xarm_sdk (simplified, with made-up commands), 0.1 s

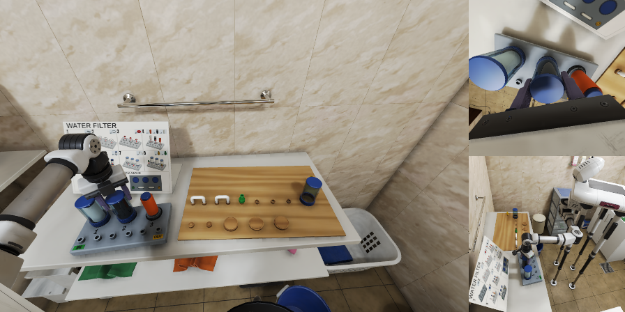R 462 516 942, 1 0 -100, 84 -53 0, 55. Base. Head 20 39. Camera 250 30 1430, 73 27 -63, 34 -94 0
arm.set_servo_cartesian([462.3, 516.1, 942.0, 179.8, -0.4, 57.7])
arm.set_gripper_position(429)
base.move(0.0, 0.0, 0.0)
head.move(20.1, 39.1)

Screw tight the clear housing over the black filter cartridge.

arm.set_servo_cartesian([462.7, 514.7, 942.0, 179.1, -0.5, 57.7])
arm.set_gripper_position(545)
base.move(-0.2, 0.1, 0.0)
